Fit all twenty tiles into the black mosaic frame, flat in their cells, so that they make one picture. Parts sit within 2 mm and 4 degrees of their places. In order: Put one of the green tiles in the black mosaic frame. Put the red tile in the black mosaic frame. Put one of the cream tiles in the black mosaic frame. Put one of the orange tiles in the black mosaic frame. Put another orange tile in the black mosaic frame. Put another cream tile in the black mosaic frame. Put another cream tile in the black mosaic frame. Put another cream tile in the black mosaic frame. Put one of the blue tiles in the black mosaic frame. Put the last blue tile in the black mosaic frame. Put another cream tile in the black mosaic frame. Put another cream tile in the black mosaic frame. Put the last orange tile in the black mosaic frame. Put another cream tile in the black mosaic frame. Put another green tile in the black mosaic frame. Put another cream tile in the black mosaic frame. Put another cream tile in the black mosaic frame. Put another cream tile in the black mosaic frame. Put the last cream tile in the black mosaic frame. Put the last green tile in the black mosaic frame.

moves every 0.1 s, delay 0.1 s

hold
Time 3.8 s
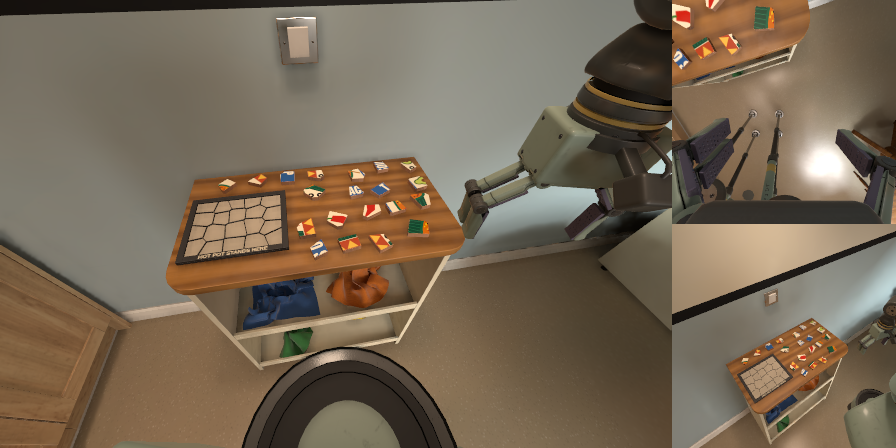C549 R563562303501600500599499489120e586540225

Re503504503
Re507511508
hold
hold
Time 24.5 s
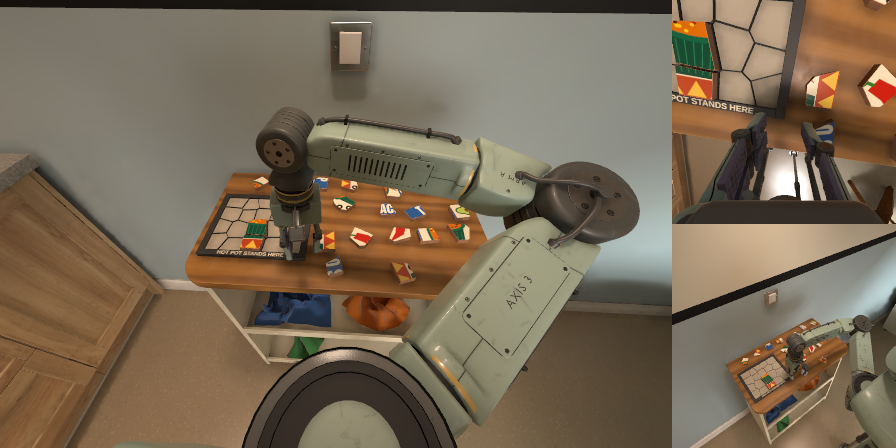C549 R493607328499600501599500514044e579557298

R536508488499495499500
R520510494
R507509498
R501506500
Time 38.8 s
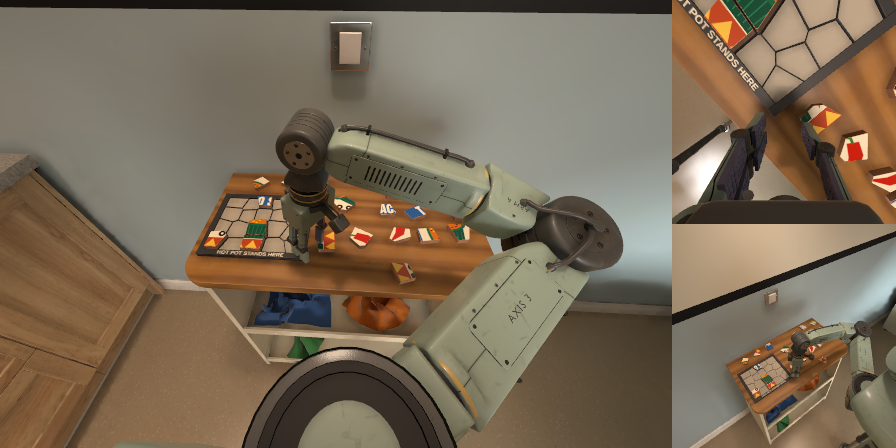C549 R497607331496600504571500570045e584563292

R558500489498519498500
R560500489498520498500e522503441
R559501489498520498500e516490437
R556502490498518499500e509490443
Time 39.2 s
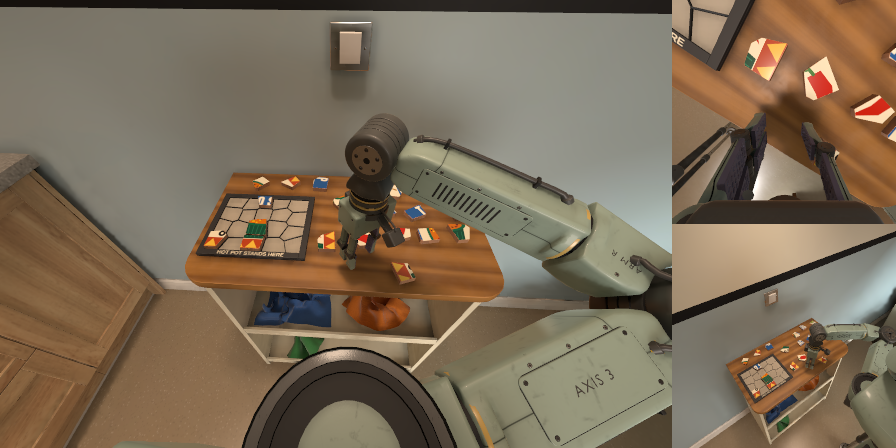C549 R523607326498600502589500546045e594562265

R545505492498515499500e506499457
R533508494498511499500e503504473
R518509497499506499500
R506508499
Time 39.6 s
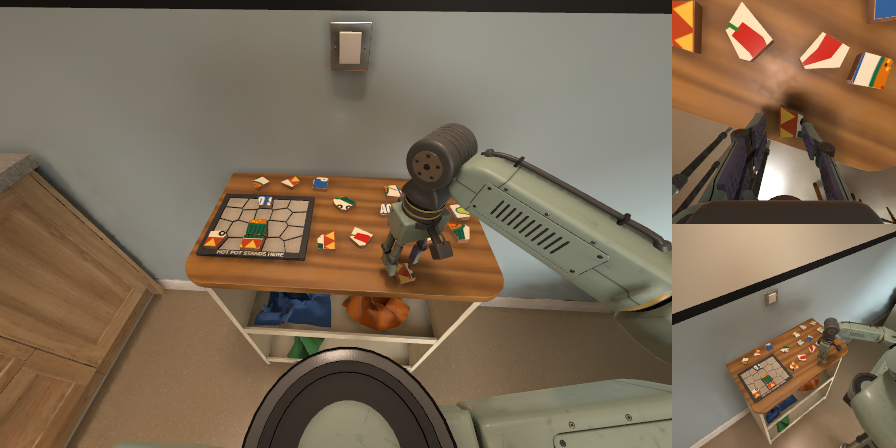C549 R540609323499600500596501528045e596563253

R500506500
hold
R500501500
hold
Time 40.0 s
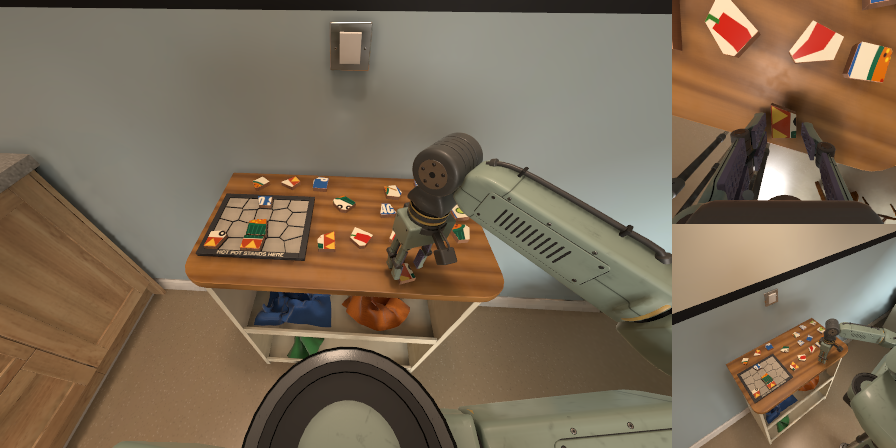C549 R541612322500600500596500526045e596564251

hold
hold
R500504500
R500509500
R500510500
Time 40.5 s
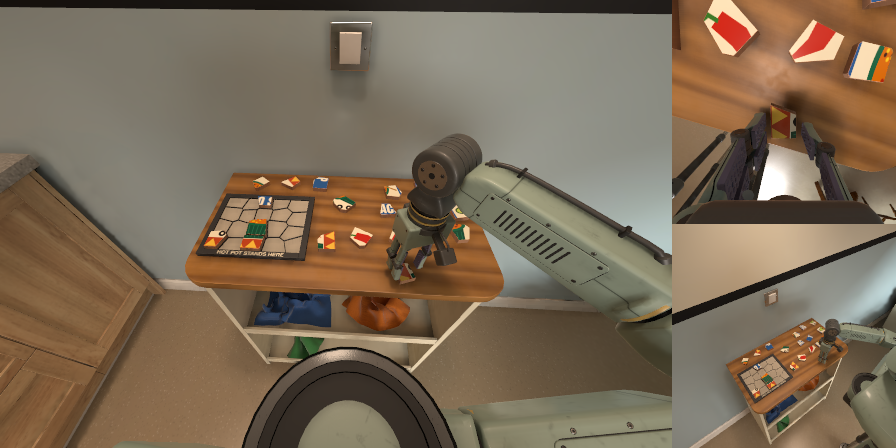C549 R541612322500600500596500526045e596565251

R500507500
R500504500
R500502500500500500487
hold
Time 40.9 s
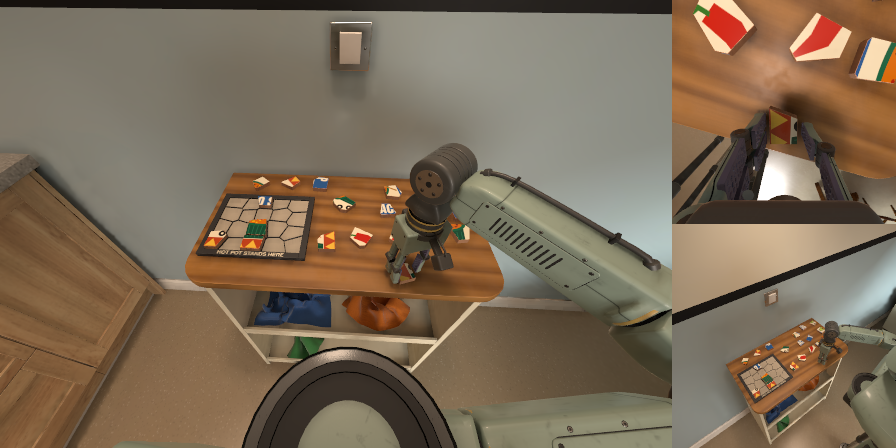C549 R542616322500600500596500526045e596567251

hold
hold
R500499500
R500491500
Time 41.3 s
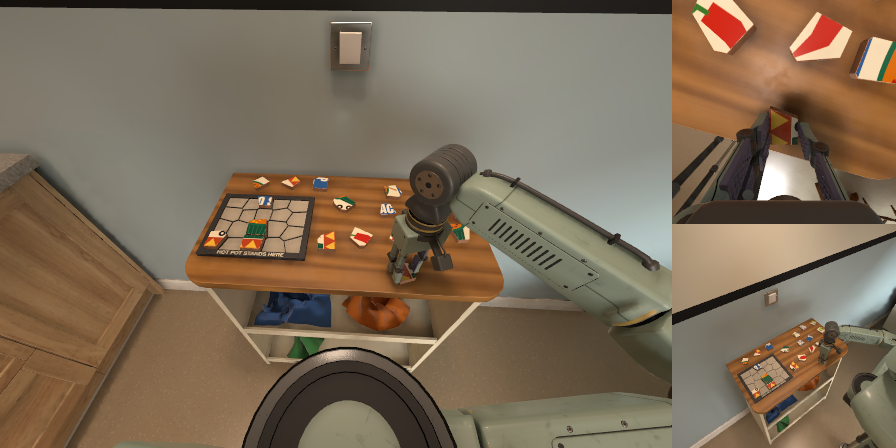C549 R542616322500600500596500526036e596567251

R499482500500500500495
R495479501500499500500
R488480502500496500500
R473486505500490500500e495485525
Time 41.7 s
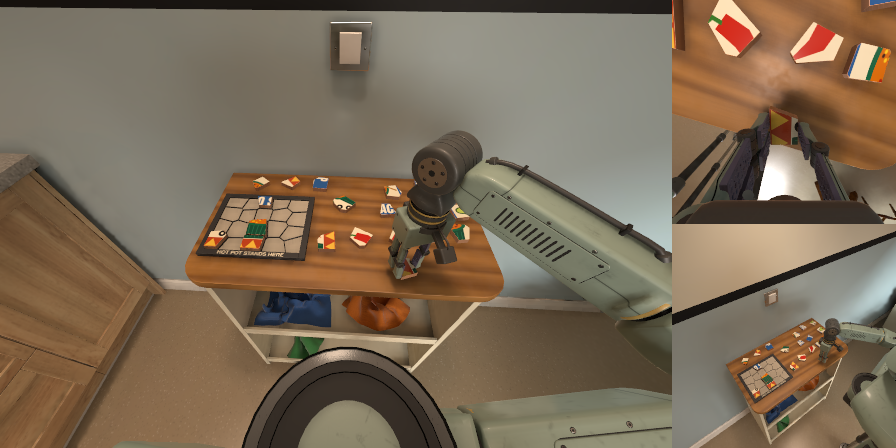C549 R541610323500600500596500527035e596564252

R458494508500485500500
R447498510500481500500
R442500511500479500500e484491558
R441500511500478501500e477491560
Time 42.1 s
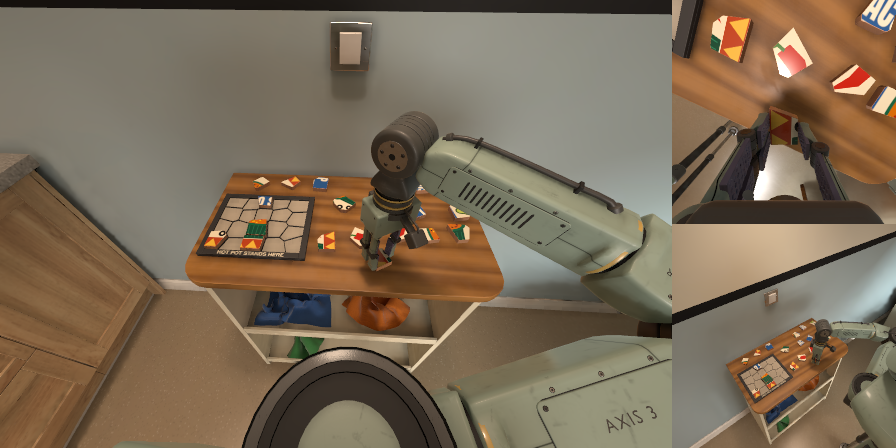C549 R520606326501600500586500550035e590557276

R441500511500478501500e472492559
R440500511500478501500e466494559
R440500511500478501500e462495556
R439500511501478501500e456497554
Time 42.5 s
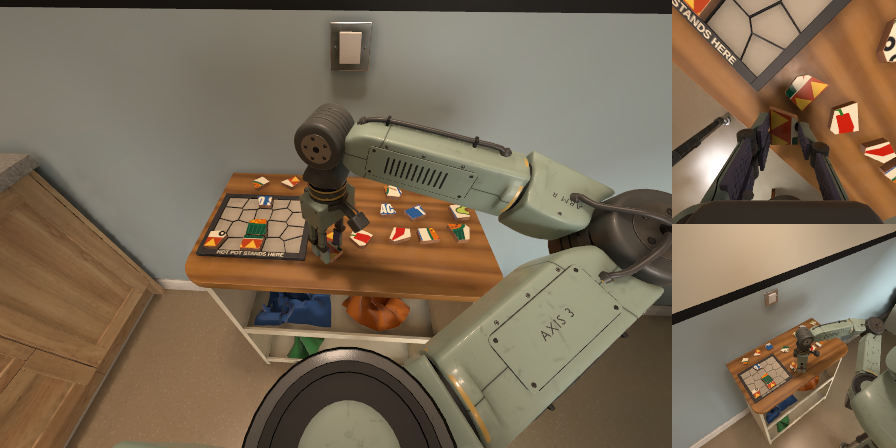C549 R498606330501600499568500573035e580555295

R441500511501479501500e453498548
R441500512500478501500e449499544
R440501512500478501500e447499539
R441501511501479501500e448501533
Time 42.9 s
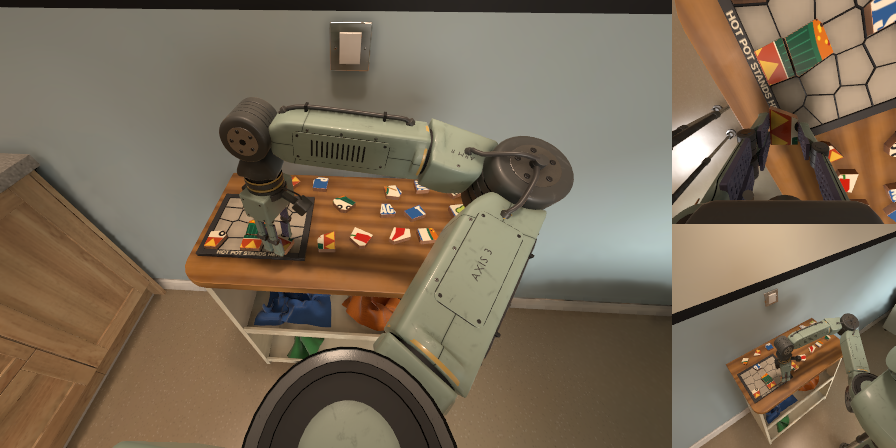C549 R471606335501600499540501592035e559553318

R443501511501479501500e448502528
R454504509501483501500
R466506507501488501500
R483507505501494501500
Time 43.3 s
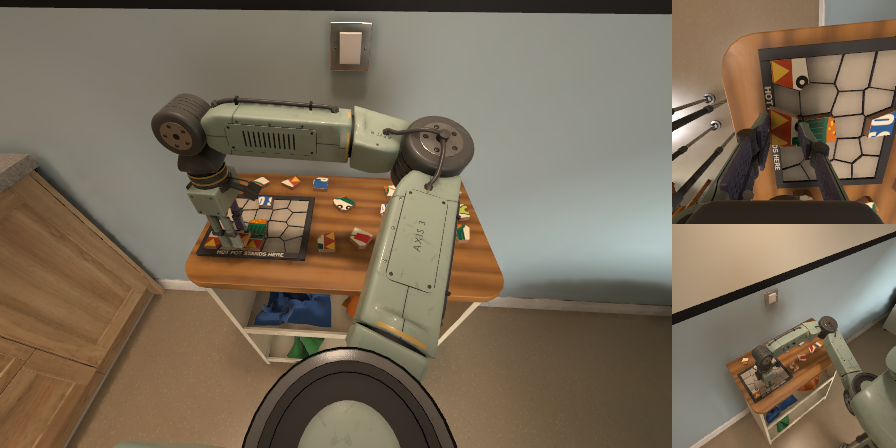C549 R445607339500600500509500600035e533555331

R494506503500497501500
R500504501
hold
hold
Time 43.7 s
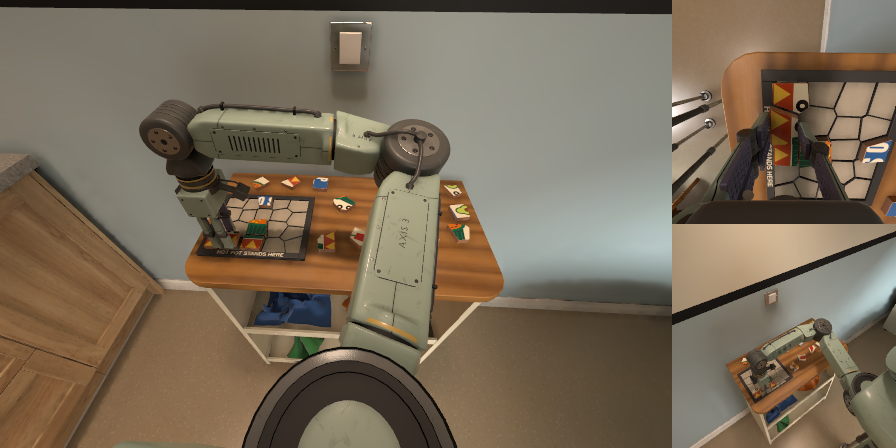C549 R442609341499600500504500600035e532556332

hold
R501505501
R501510502500501500500
R501510501
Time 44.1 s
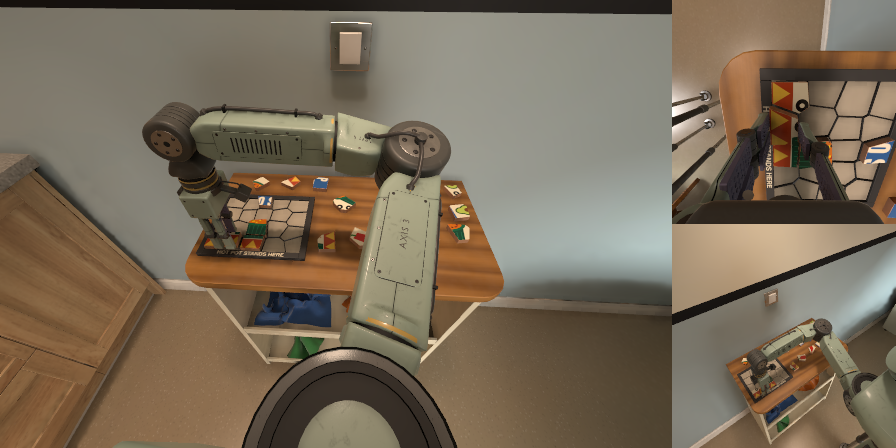C549 R442611341500600500505500600035e533558332

R500507500
R500505500
R500503500500500500510
R500501500500500500505
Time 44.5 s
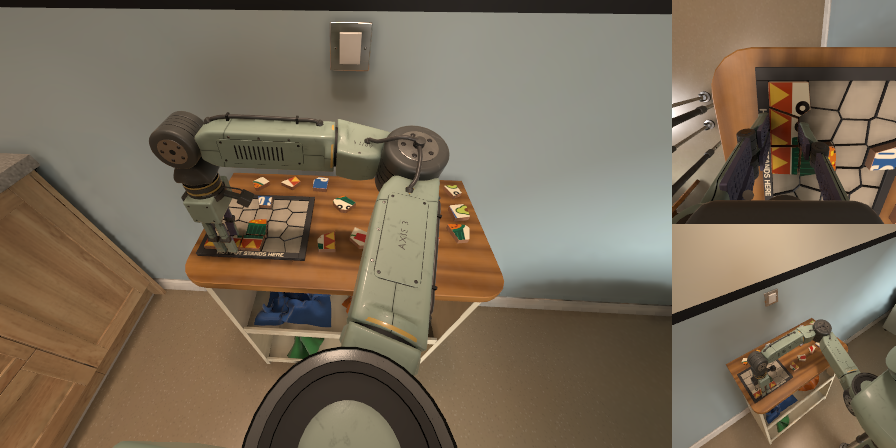C549 R443614341500600500506500600037e533559333

hold
hold
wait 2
R500494500
R501488500500500500509e499491498
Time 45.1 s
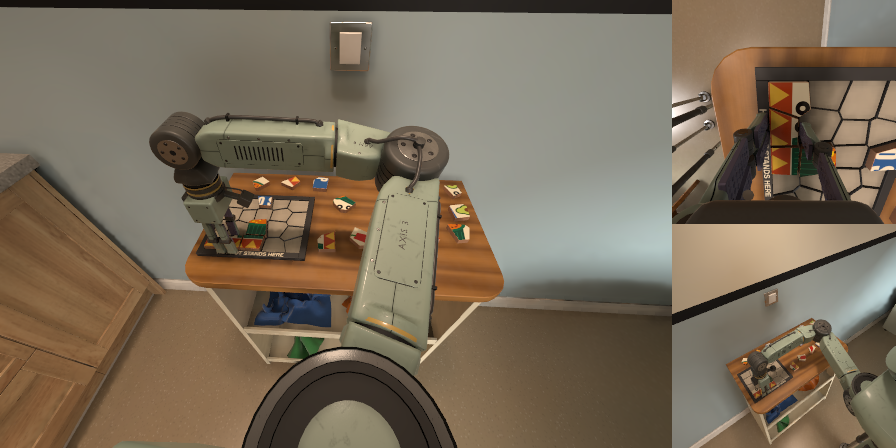C549 R443614341500600500505500600041e533558332

R505485500
R512486501500499500500
R528491503500497500500
R543496504500495500500e539501484
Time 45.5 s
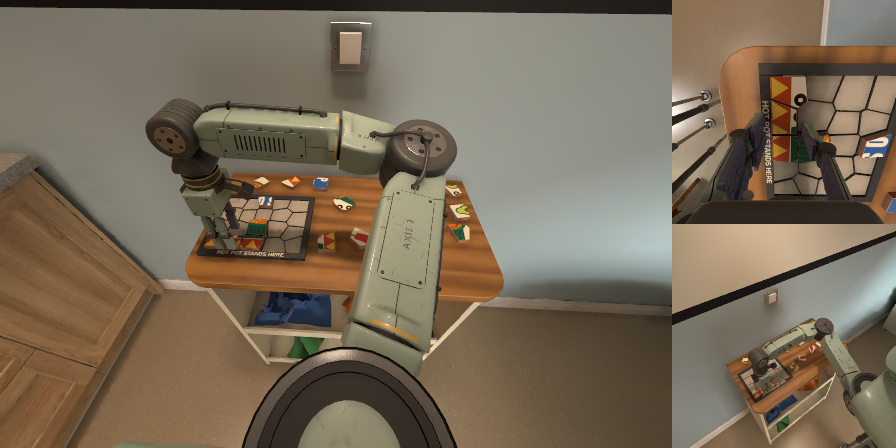C549 R446608341500600500504500600050e538556330

R555499505500493500500
R560499505500493500500
R562500505500493499500e549510470
R560500505500493499500e545508467
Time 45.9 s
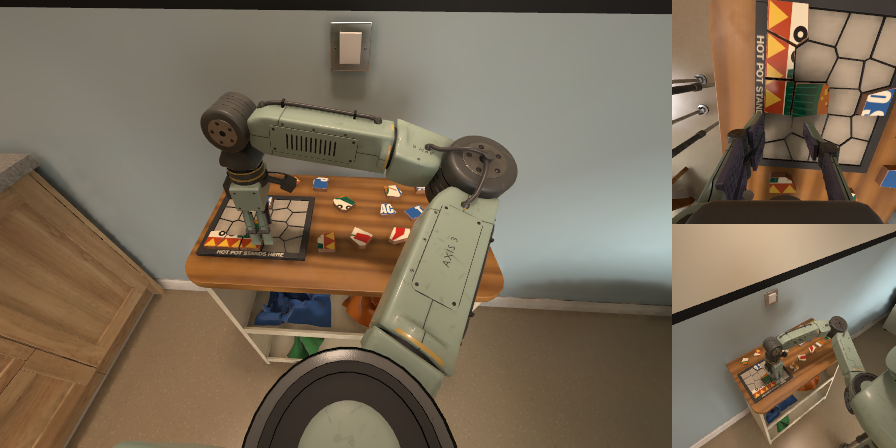C549 R471607344499600500495500600050e560560319

R560500505500493499500e542510465
R561500505500493500500e539500459
R561501505500493500500e534492456
R562500505500493499500e531499457
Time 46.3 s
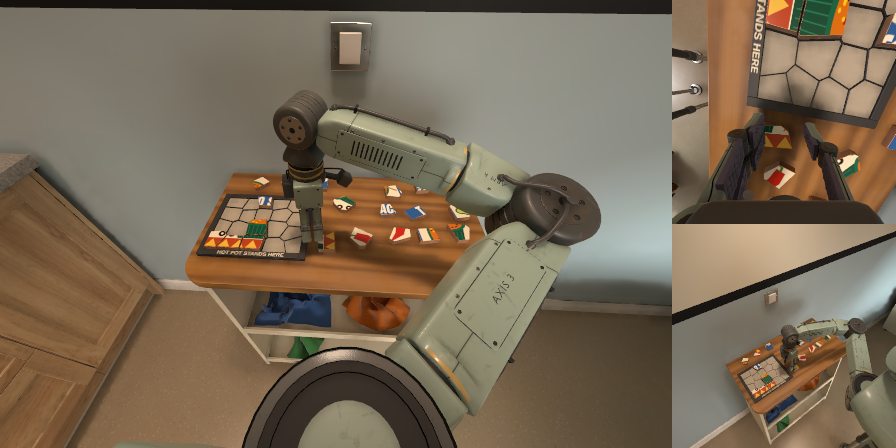C549 R497607346499600500484499599050e578560300

R560500505500493499500e526509462
R560500506500494499500e522501461
R560501506500494499500e518492460
R557502505500493500500e513497467
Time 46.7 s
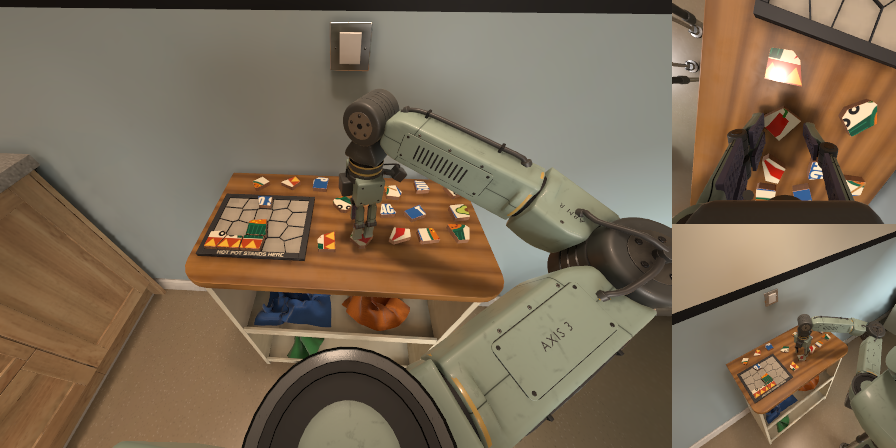C549 R521607348499600500475500597050e586562287

R547505504500494500500e511506474
R533508503500496499500
R518509501
R506508500
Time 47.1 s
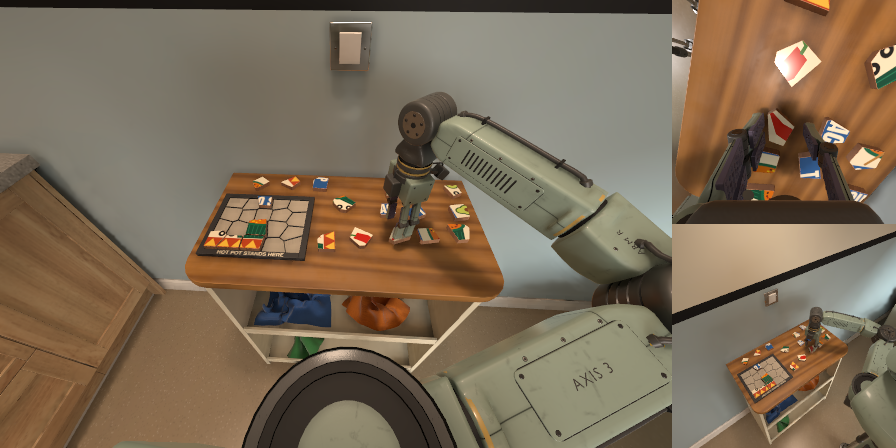C549 R541609350499600500467500594050e591563276

R501506500
R500503501
hold
hold
